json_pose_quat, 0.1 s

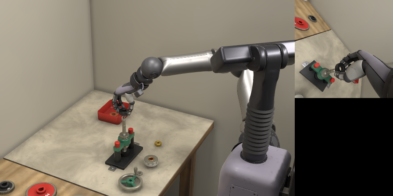R 539 -177 1044, 0 0 -100, 100 0 0, 27, tips 14 20 104, 18 59 105, 3 60 105, -10 53 102. Base. Camera -151 1012 1848, 40 -78 -48, -89 -46 1
{"arm": {"position": [0.539, -0.177, 1.044], "rotation": [0.001, -0.706, -0.708, -0.002], "gripper": 0.027, "thumb": [0.014, 0.020, 0.104], "index": [0.018, 0.059, 0.105], "middle": [0.003, 0.060, 0.105], "ring": [-0.010, 0.053, 0.102]}, "base": [0.000, 0.000, 0.000]}

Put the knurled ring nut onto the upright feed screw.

{"arm": {"position": [0.539, -0.177, 1.025], "gripper": 0.013, "thumb": [0.015, 0.038, 0.099], "index": [0.017, 0.048, 0.102], "middle": [0.003, 0.053, 0.103], "ring": [-0.010, 0.054, 0.102]}}
